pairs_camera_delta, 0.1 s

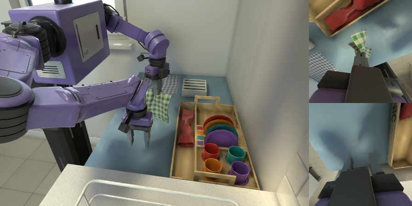R -55 139 701, 2 84 54, 98 8 -16, 48. L 14 -52 849, 2 84 54, -75 36 -55, 3. Base. Camera 1405, -2 -84 -54

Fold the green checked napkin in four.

R: position x=+0 y=+0 z=+0 | L: position x=+15 y=-5 z=+0 rotation rx=+0.3 ry=+10.0 rz=+5.7 grip=+1 | base forward=+0 left=+0 turn_left=+0.0
